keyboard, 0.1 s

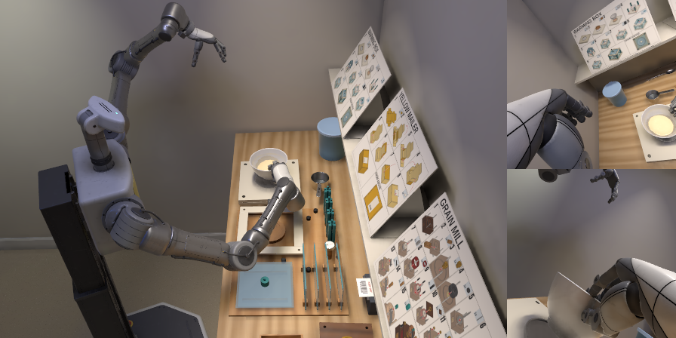R 6 1307 1577, -17 63 76, -18 -77 61, 0, tips 18 47 133, 26 63 134, 5 62 135, -11 47 60. L -233 869 1772, 0 100 0, -94 0 -35, 104, tips 9 10 133, 25 -112 135, 6 -113 135, -11 -113 131. Base. Camera 1432, -4 63 78, 100 6 0

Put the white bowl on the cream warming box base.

R> a1 f2
